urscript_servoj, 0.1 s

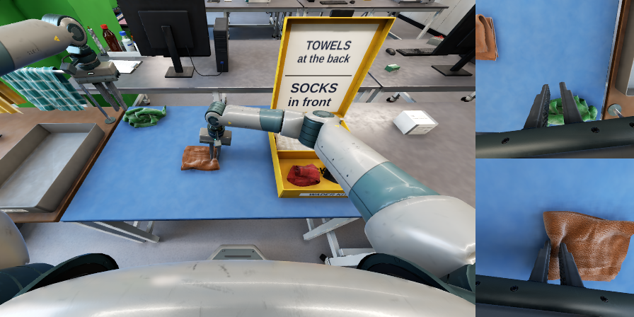R joints 71 5 -88 81 -107 79 -103, 588 115 22, 0 15 -99, 0 99 15, 16. L joints 102 52 -105 70 -81 88 -153, 690 495 232, 0 0 -100, -18 98 0, 20. Torso joints 735. Base. Head 0 54. Camera 129 3 650, 58 0 -81, 0 -100 0
servoj([1.2331, 0.0877, -1.5442, 1.4213, -1.8730, 1.3731, -1.8064]) # right
rq_move(223) # right
servoj([1.7807, 0.9117, -1.8244, 1.2222, -1.4218, 1.5289, -2.6709]) # left
rq_move(214) # left
set_torso([0.735])
set_base([0.000, 0.000, 0.0000])
set_head([0.0001, 0.9487])

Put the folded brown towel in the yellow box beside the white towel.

servoj([1.2495, 0.0792, -1.5417, 1.4217, -1.8607, 1.3953, -1.7992]) # right
rq_move(237) # right
servoj([1.7808, 0.9114, -1.8244, 1.2213, -1.4216, 1.5292, -2.6715]) # left
set_base([0.000, 0.000, -0.0003])
